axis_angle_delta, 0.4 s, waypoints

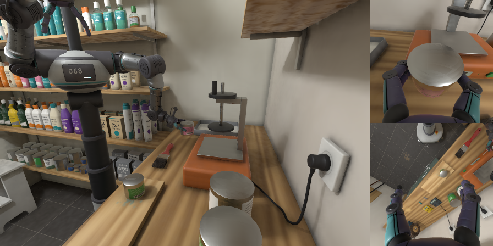R 358 1 1395, 0 0 -100, 0 100 0, 83, tips 0 -50 96, 8 49 97, -8 49 97. L 304 391 1029, 69 63 -34, 67 -74 0, 55, tips 0 37 96, 8 -29 97, -8 -29 96. Camera 950 28 1300, -83 45 -32, 48 88 -2

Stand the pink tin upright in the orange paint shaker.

right position: 0.0 0.0 0.0
left position: 7.9 0.0 0.9; rotation: 0.00 0.01 -1.00 12.9; gripper: 4.0; thumb: 0.0 -2.1 -0.2; index: 0.0 1.7 -0.3; middle: 0.0 2.0 -0.4
